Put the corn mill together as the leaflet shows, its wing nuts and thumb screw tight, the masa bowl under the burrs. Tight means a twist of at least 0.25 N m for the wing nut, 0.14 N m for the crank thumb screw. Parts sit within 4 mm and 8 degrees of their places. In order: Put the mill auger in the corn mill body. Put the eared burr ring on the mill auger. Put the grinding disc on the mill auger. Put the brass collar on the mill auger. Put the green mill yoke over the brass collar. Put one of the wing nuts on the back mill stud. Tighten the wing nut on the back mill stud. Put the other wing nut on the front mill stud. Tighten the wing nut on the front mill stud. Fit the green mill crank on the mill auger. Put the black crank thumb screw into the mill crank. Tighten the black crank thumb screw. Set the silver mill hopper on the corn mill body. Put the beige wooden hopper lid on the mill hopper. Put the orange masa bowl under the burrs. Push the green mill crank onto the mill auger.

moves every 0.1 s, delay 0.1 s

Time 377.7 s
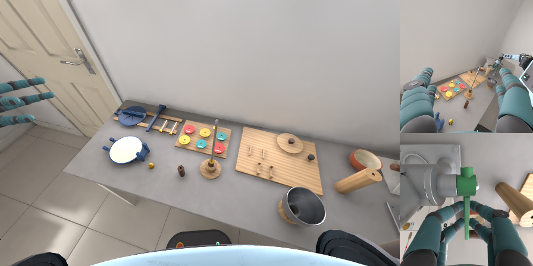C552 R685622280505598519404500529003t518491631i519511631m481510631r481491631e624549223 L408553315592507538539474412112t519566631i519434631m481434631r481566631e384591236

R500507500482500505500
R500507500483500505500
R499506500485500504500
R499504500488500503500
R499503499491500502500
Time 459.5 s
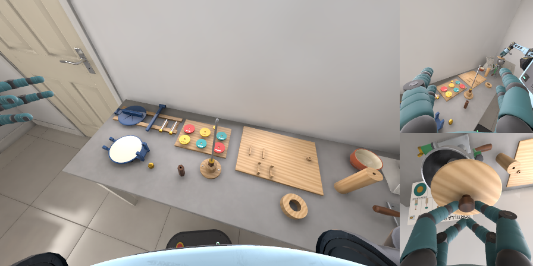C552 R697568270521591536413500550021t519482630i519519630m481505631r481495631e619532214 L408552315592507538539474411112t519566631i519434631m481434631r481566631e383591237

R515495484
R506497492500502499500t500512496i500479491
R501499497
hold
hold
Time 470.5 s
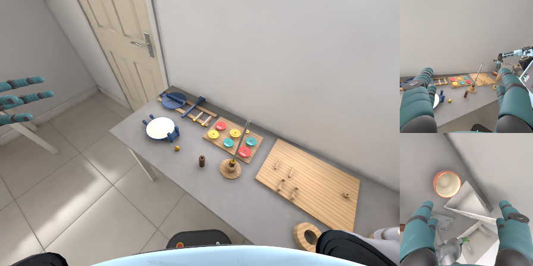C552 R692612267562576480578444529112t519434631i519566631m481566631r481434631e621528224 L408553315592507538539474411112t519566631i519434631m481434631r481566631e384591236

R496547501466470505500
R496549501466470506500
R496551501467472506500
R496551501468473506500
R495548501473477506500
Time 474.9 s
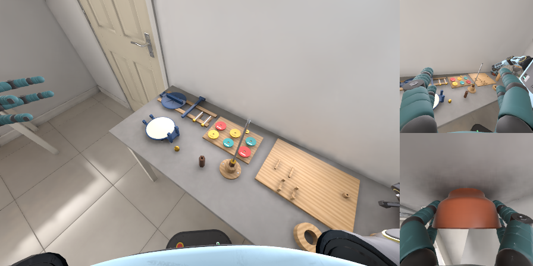C552 R703656262567567468542500591087t519449631i519552631m481561632r481440633e624565246 L408553315592507538539474411112t519566631i519434631m481434631r481566631e384591236

R498471499i500472500
R496459500502501500500
R490449502505504501500
R482440504508507503500
R475433505512511504500e498441471
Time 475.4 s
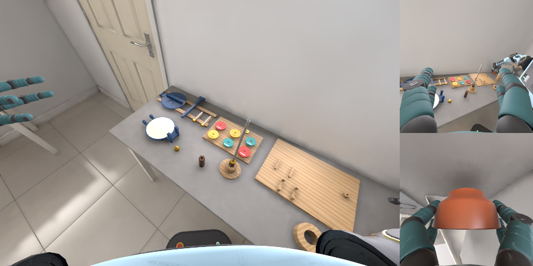C552 R701643263566568469544498590087t520449631i519552631m481561632r481440633e625554243 L408553315592507538539474411112t519566631i519434631m481434631r481566631e383591236

R471429506514514505500
R470428506516517505500
R470427506517518506500i501471500r501522504
R470427507517520506500
R469427507517520507500e485468469
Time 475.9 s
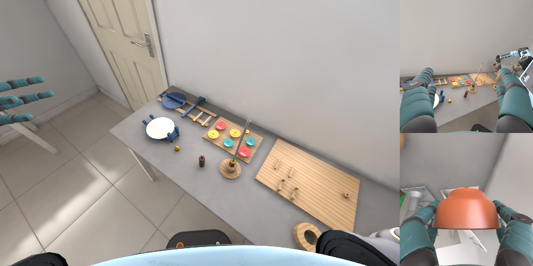C552 R690616266556578472561484578087t520449631i519552631m481561632r481440633e623532231 L408553315592507538539474411112t519566631i519434631m481434631r481566631e384591236

R469427507516521507500e485474471
R469427507516521507500e486479473
R470428506514520507500
R471431506512518506500i501472500m501475504r501521504
R474438505509515506500
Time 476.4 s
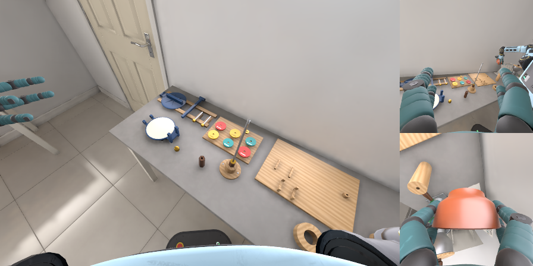C552 R678589270543587477581475554087t520449631i519552631m481561632r481440633e617521220 L408553315592507538539474411112t519566631i519434631m481434631r481566631e384591236

R478447505507512505500i501471500m501475504r501521504
R484461503505508503500
R490477501i501471499m501476504r501521504
Ri501472499m501476504r501521504
R498496499i501471499m501476504r501521504
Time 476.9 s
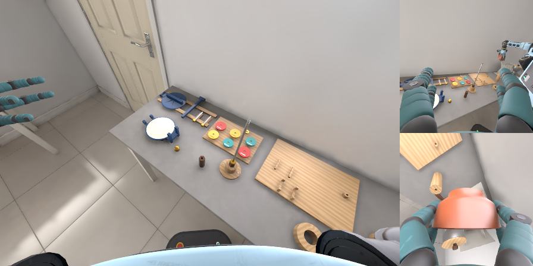C552 R671572272536591479588475541087t520449631i519552632m481561632r481440633e614517217 L408553315592507538539474411112t519566631i519434631m481434631r481566631e384591236

Ri501471500m501476504r501521504
Ri501471500m501476504r502520504
Ri501471499m502476504r502520504
Ri502471499m502476504r502520504 B498497499
Rt498519501i502471499m502476504r502520504 B495491497
Ri502471499m502476504r502520504 B491484494
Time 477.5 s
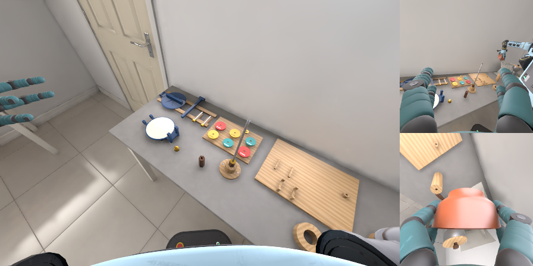C552 R671572272536591479588475540087t520449631i519552632m481561632r481440633e614517217 L408553315592507538539474412112t519566631i519434631m481434631r481566631e384591236

Ri502471499m502476504r502520504 B486477491
Ri502471500m502476504r502520504 B482470488
Ri502471500m502476504r502520504 B479464486
Ri502471500m502476504r502520504 B476459484
Ri502471499m502476504r502520503 B472454482
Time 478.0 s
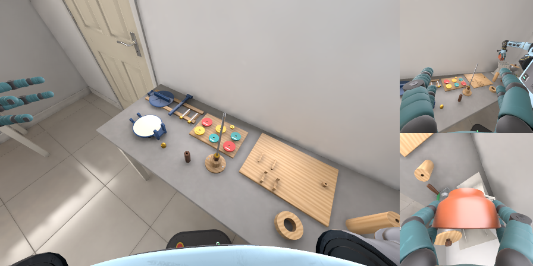C552 R671572272536591479588475540087t519449631i519552632m481561632r481439633e612517218 L408553315592507538539474411112t519566631i519434631m481434631r481566631e382591236

Ri502471499m502476504r502520504 B469449480
Ri502471499m502476504r502520504 B467445479
Ri502471499m502476504r502520504 B465441477
Ri502471499m502476504r502520504 B463438476
Ri502471499m502477504r502520504 B461437475
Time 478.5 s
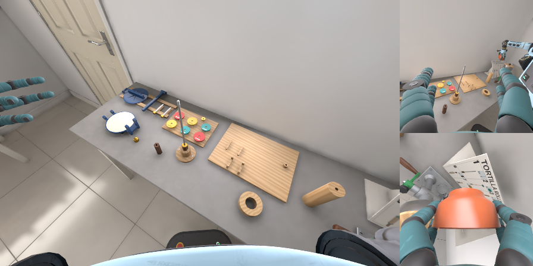C552 R671572272536591479588475540087t519449631i519552632m481561632r481439633e611517219 L408553315592507538539474411112t519566631i519434631m481434631r481566631e381591237

Ri502471499m502477504r502520504 B461436475
Ri502471499m502477504r502520504 B460435475
Ri502471499m502477504r502520504 B461434475
Ri502471499m502477504r502519504 B461436475
Ri502471499m502477504r502519504 B462437475
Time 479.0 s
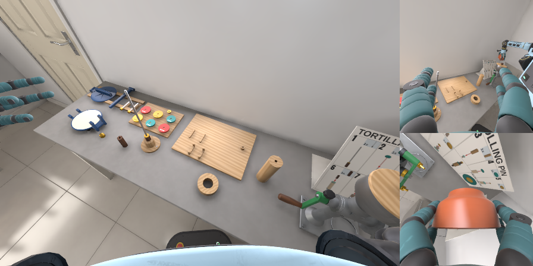C552 R670572272535591479588475540087t519449631i519552632m481561632r481439633e610517220 L408553315592507538539474411112t519566631i519434631m481434631r481566631e380591237

Ri502471499m502477504r502519504 B463440476
Ri502471499m502477504r502519504 B465443478
Ri502471499m502477504r503519504 B468447479
Ri502471499m503477504r503519504 B470450481
Ri502471499m503477504r503519504 B473455482
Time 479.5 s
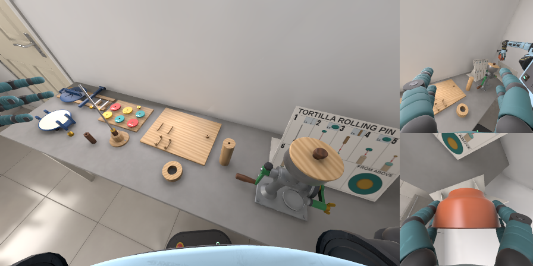C552 R670572272535591479588475540087t519449631i519551632m481561632r481439633e610517220 L408553315592507538539474411112t519566631i519434631m481434631r481566631e380591237

Ri502471499m503477504r503519504 B477461485
Ri502471499m503477504r503519504 B481467487
Ri503471499m503477504r503519504 B484472490
Ri503471499m503477504r503519504 B487479492
Ri503471499m503477504r503519504 B492486494
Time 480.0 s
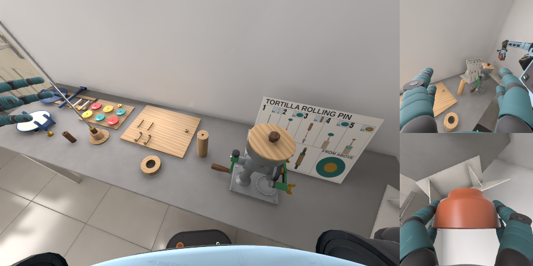C552 R670572272535591479588475540087t519449631i519551632m481561632r481439633e612517218 L407553315592507538539474411112t519566631i519434631m481434631r481566631e382591237

Ri503471499m503477504r503519504 B496493497
Ri503471499m503477504r503519504
Ri503471499m503477504r503519504
Ri503471499m503477504r503519504
Ri503471499m503477504r503519504
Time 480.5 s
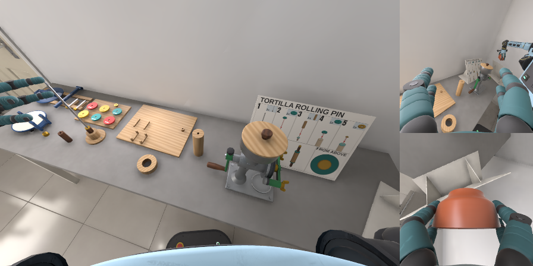C552 R670572272536591479588475540087t519449631i519551632m481561632r481439633e614517217 L408553315592507538539474412112t519566631i519434631m481434631r481566631e384591236

Ri503471499m503477504r503519504
Ri503471499m503478504r503519504
Ri503471499m503478504r503518504
Ri503471499m503478504r503518504
Ri503471499m503478504r503518504
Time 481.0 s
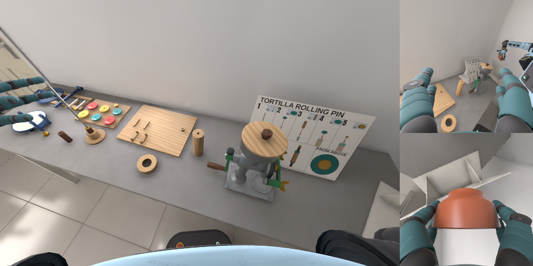C552 R670572272535591479588475540087t519449631i519551632m481561632r481439633e614517217 L408553315592507538539474411112t519566631i519434631m481434631r481566631e384591236

Ri503471499m503478504r503519504
Ri503471499m503478504r503519504
Ri503471499m503478504r503518504
Ri503471499m503478504r503518504
R495502500501502501500i503470499m503478504r503518504
R483512503504508503500i503470499m503478504r503518504
R469524507508515505500i503471499m503478504r503518504
R455536511512524508500i503471499m503478504r503518504
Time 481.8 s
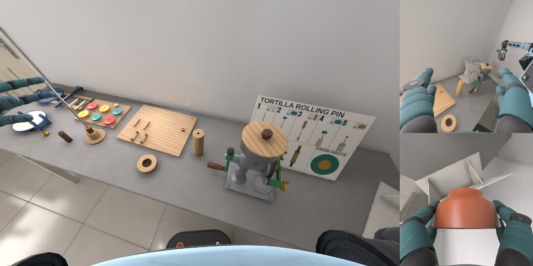C552 R668574273533592479590476536087t519449631i519551632m481561632r481439633e614517217 L408553315592507538539474411112t519566631i519434631m481434631r481566631e384591236

R445544514514532511500i503470499m503478504r503518504
R441547515515538514500i503470499m503478504r504518504
R440548515514541516500i503470499m504478504r504518504
R442546514513543518500i503471499m504478504r504518504
R444545513510543519500i503471499m504478504r504518504
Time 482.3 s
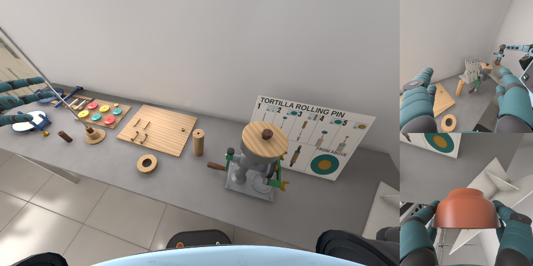C552 R647592279511599487599487489087t519449631i519551632m481561632r481439633e615520216 L408553315592507538539474411112t519566631i519434631m481434631r481566631e384591236

R446543512508544520500i503471499m504478504r504518504
R447543512505544521500i503470499m504478504r504518504
R448542513503544522500i503470499m504479504r504518504
R449542513500544522500i503470499m504479504r504518504
R449542513498543523500i504470499m504479504r504518504
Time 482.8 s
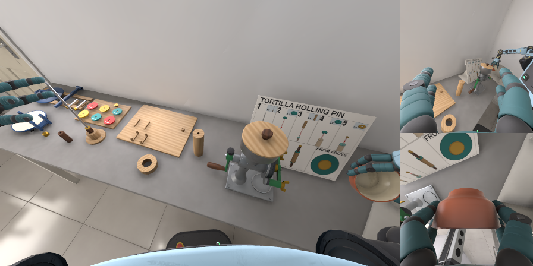C552 R625609285480598499575515435087t519449631i519551632m481561632r481439633e618524217 L408553315592507538539474411112t519566631i519434631m481434631r481566631e384591236

R449542512495542524500i504471499m504479504r504517504
R448543513493541525500i504471499m504479504r504517504
R446545513490540526500i504470499m504479504r504517504
R444547514488539527500i504470499m504479504r504517504
R442549514486537527500i504470500m504479504r504517504
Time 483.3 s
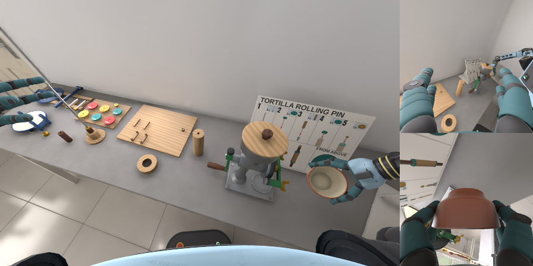C552 R604626291451587511521524405087t519449631i519551632m481561632r481439633e622532224 L408553315592507538539474411112t519566631i519434631m481434631r481566631e384591236

R441549514486533526500i504470499m504479503r504517503
R443548513486529523500i504471499m504479503r504518503
R450542512488523519500i504471499m504479504r504518504
R461533509490517514500i504471499m504480504r504517504
R476520505494510509500i504471499m504480504r504517504
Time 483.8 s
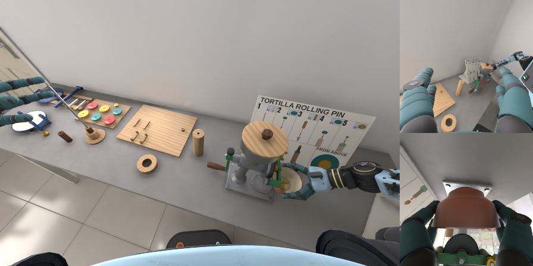C552 R582645298432570521476505403087t519448631i519551632m481560632r481439632e626547236 L408553315592507538539474412112t519566631i519434631m481434631r481566631e384591236

Ri504471499m504480504r504518504
R496503499i504471499m504480504r504518504
Ri504471499m504480504r504518504
Ri504471499m504480504r504517504
Ri504471499m504480504r504517504
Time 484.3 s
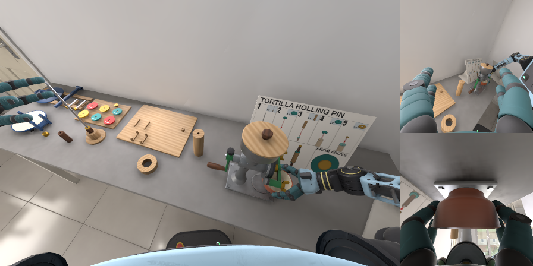C552 R578648299429567523470500405087t519448631i519551632m481560632r481439632e626552240 L408553315592507538539474411112t519566631i519434631m481434631r481566631e384591236

R493499502i504471499m504480504r504518504
R484499504i504471499m504480504r504518504
R475500507501500501500i504471499m504480504r504518504
R471501507i504471499m504480504r504518504
R476505506501500501500i504471499m504480504r504518504
R484509503i504471499m505480504r504518504
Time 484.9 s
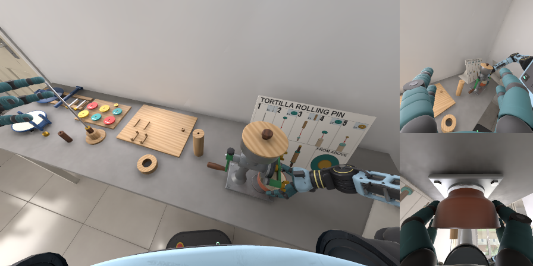C552 R572649301429566523470500405087t519448631i519551632m481561632r481439633e626553242 L408553315592507538539474411112t519566631i519434631m481434631r481566631e384591236

R493509501i504471499m505480504r504518504
Ri504471499m505480504r504518504
Ri504471499m505480504r504518504
Ri504471499m505480504r504518504
Ri504471499m505480503r504518503
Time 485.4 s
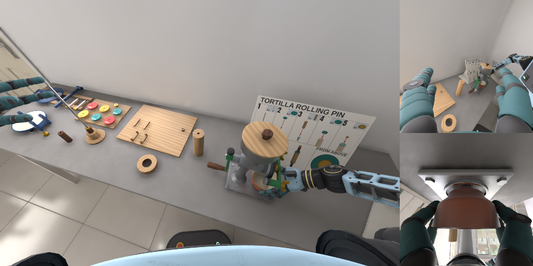C552 R568651302428566523470501405087t519448631i519551632m481561632r481439633e625556244 L408553315592507538539474411112t519566631i519434631m481434631r481566631e384591236

Ri504471499m505480503r504518503
R500500499i504471499m505480504r504517504
R500502499i504471499m505480504r504517504
R500503499i505471499m505481504r504517504
R500505499i505471499m505480504r504517504
R500505499i505471499m505480504r504517504
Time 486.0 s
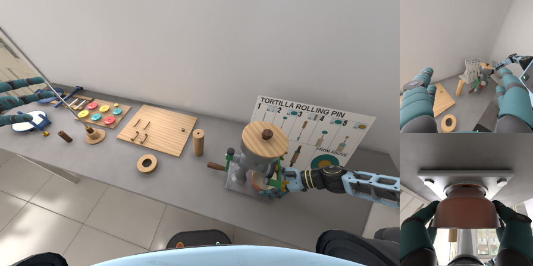C552 R567652302428566523470501405087t519448631i519551632m481560632r481439632e625557244 L408553315592507538539474411112t519566631i519434631m481434631r481566631e384591236

R500505499i505471499m505480504r504517504
R500504499i505471499m505481504r504518504
R500503499i505471499m505481504r504518504
R500499499i505470499m505480504r504518504
Ri505470499m505480504r504518504
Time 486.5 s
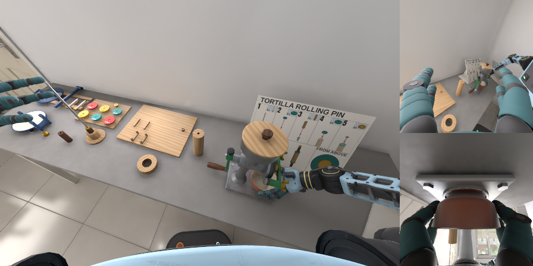C552 R568654302428566523470501405087t519448631i519551632m481561632r481439632e625558245 L408553315592507538539474411112t519566631i519434631m481434631r481566631e384591236

Ri505470499m505480504r504518504
Ri505471499m505481504r504518504
Ri505471499m505481504r504518504
Ri505471499m505481504r504517504
Rt499515501i503478500m503485503r503513503
Rt499505501i501493501m501495501r501504501
Rt500499500i500501500m500501500r500499500
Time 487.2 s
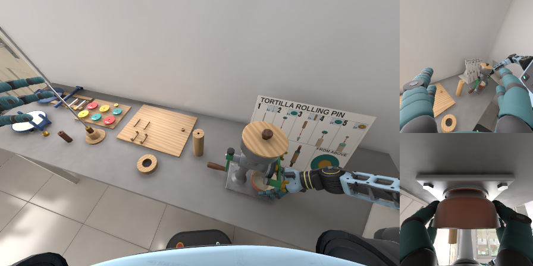C552 R567654302428566523470501405087t519448631i519551632m481561632r481439632e625558245 L408553315592507538539474411112t519566631i519434631m481434631r481566631e384591236

Rt500497500i500503500m500502500
Rt500495500i500505500
R500500499t500486500i500513500m500501500r500499500
Rm500502500r500498500
Rt499493499m500503499r500497499
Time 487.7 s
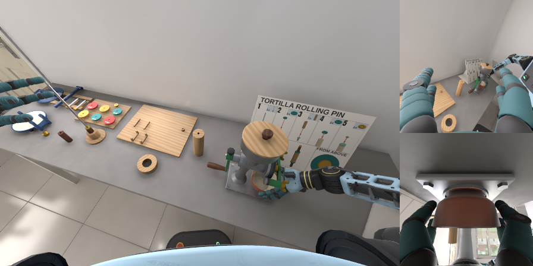C552 R567653302428566523470501405109t519437631i519561632m481564632r481436632e625558245 L408553315592507538539474411112t519566631i519434631m481434631r481566631e384591236

R502499499i500502499m500502499
R511490496t499501500r500498499
R522480492r500499500
R533470489r500501500
R539465487500499499500r500501500
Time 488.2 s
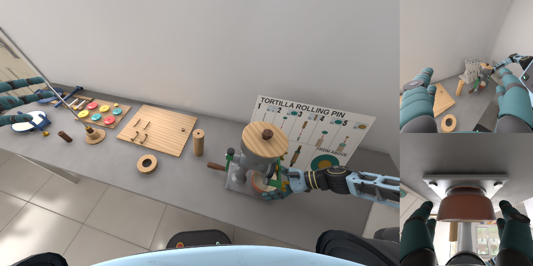C552 R571650301428566523470501405112t518434631i519566631m481566631r481433631e626555243 L408553315592507538539474411112t519566631i519434631m481434631r481566631e384591236

R545462486499495491500
R549460485497490482500
R551461485494484473500
R551462485492481467500
R550465486491480466500
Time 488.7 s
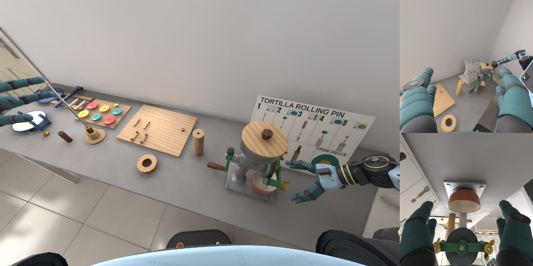C552 R589636295440579514480502402112t518434631i519566631m481566631r481434631e625541233 L408553315592507538539474411112t519566631i519434631m481434631r481566631e384591236

R548467487491481468500
R542471489492484474500
R534476491494487481500
R523484493496492488500
hold
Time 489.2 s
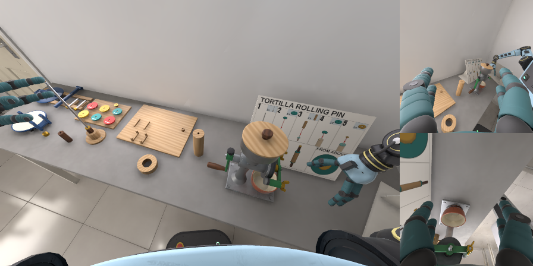C552 R606624290472596494503495400112t518434631i519566631m481566631r481434631e622529230 L408553315592507538539474411112t519566631i519434631m481434631r481566631e384591236

R505497498
hold
hold
hold
R500496499e501499500 L500496498e500497500
R500491499e501493499 L500491498e500492500
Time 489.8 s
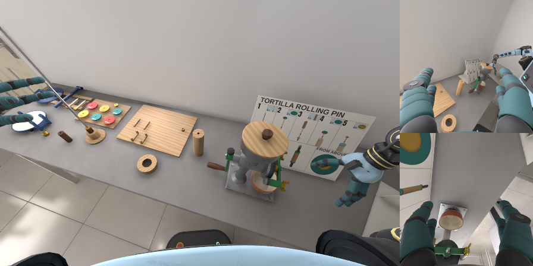C552 R608623289475597492505493400112t518434631i519566631m481566631r481434631e622528230 L408553315592507538539474411112t519566631i519434631m481434631r481566631e384591236

R500484499e501486500 L500484499e500484500
R500477499e500478500 L500477499e500477500
R500470499e500472499 L500470499e499471501
R500464499e499468498 L500464499e498468502
R500465499e499468499 L500464499e498468502
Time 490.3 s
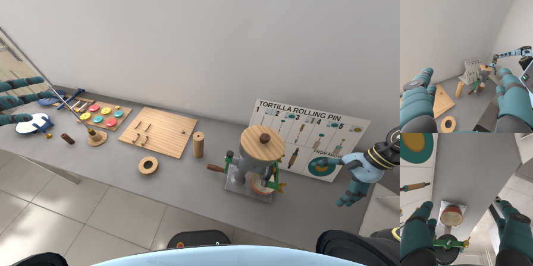C552 R608623289475597492505493400112t518434631i519566631m481566631r481434631e622528229 L408553315592507538539474411112t519566631i519434631m481434631r481566631e384591236

R500467499e499470499 L500467499e499469501
R500470499e500471500 L500470499e500471500
R500470499e500472500 L500471499e500471500
R500472499e500472501 L500472498e500472500
R500472499e500472501 L500471498e500472500
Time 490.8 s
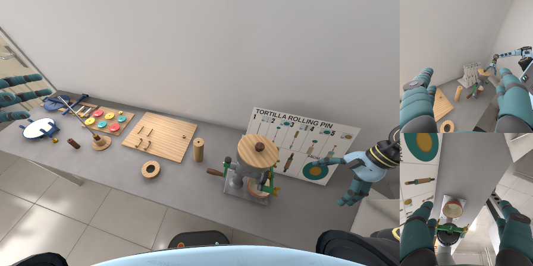C552 R609621289475597492505493400112t518434631i519566631m481566631r481434631e622527229 L408551315592507538539474412112t519566631i519434631m481434631r481566631e383590237

R500473499e500473501 L500473498e501473499
R500473499e501473501 L500472498e501472500
R500471499e501472501 L500472499e501471500
R500469499e500470500 L500469499e500469500
R500468499e500469500 L500468499e499469500
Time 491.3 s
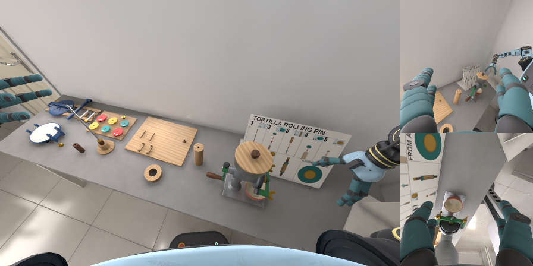C552 R608622289475597492505493400112t518434631i519566631m481566631r481434631e622528229 L408551315592507538539474411112t519566631i519434631m481434631r481566631e384590237

R500470498e500470500 L500469498e499470500
R499472498e500471501 L500471498e500472500
R500475499e501474502 L500475498e501474499
R500480499e502477503 L500480499e502477499
R500487499
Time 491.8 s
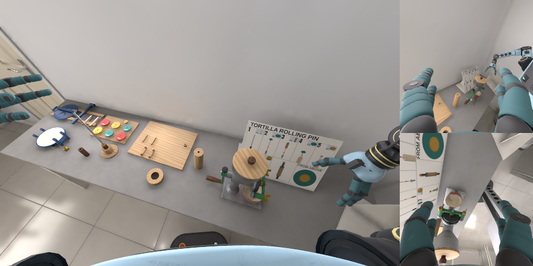C552 R608622289475597492505493400112t518434631i519566631m481566631r481434631e622527229 L408551315592507538539474411112t519566631i519434631m481434631r481566631e383590237

hold
hold
L500498498
hold
hold
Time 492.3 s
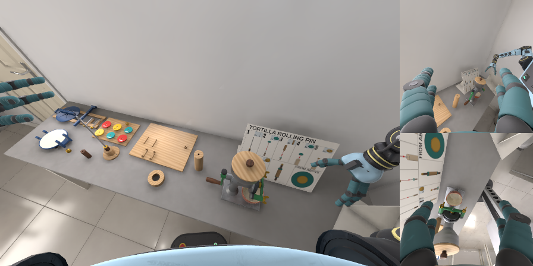C552 R608623289475597492505493400112t518434631i519566631m481566631r481434631e622528229 L408553315592507538539474411112t519566631i519434631m481434631r481566631e384591236

hold
R516502493499496497500t500509500i500491500m500491500r500509500
R533505486498491494500t500512500i500487500m500487500r500512500
R552509479496484489500t500512500i500488500m500488500r500512500
R564511474494478486500t500511500i500489500m500488500r500511500
R571513471491474483500t500511500i500488500m500488500r500511500
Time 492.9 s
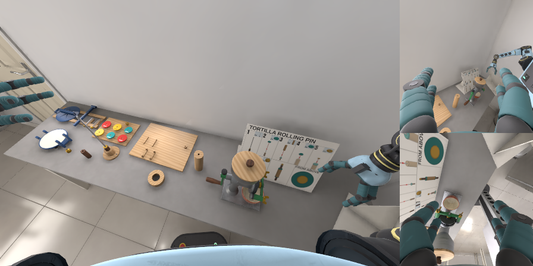C552 R616624286481597489512491401093t518445631i519555631m481555631r481445631e622527229 L408553315592507538539474411112t519566631i519434631m481434631r481566631e384591236

R575513470489471481500t500511500i500488500m500488500r500511500
R576514469487469481500t500511500i500489500m500488500r500511500
R576513469485469482500t500511500i500489500m500488500r500511500
R574513469485471483500t500512500i500488500m500488500r500511500
R570512471485474485500t500512500i500488500m500488500r500511500
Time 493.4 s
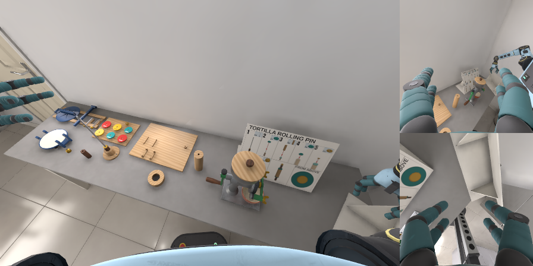C552 R645630274510596473543471414061t518462631i519539631m481539631r481460631e622528233 L408553315592507538539474411112t519566631i519434631m481434631r481566631e384591236

R561511474488480488500t500510500i500488500m500489500r500512500
R549509479490485491500t500506500i500495500m500495500r500505500
R532505486494491494500i500495500m500495500r500506500
R517502492t500503499i500496499m500496499r500504499
Rt500506499i500490498m500490498r500510498
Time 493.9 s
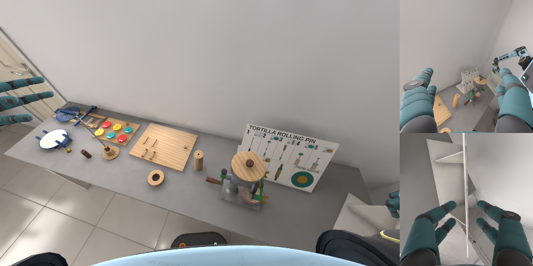C552 R668634264531588463558452434035t518475631i519526631m481526631r481472632e623533237 L408553315592507538539474411112t519566631i519434631m481434631r481566631e384591236

Rt501500500i500499500m500499500r500502500
Rt500498500
hold
hold
hold
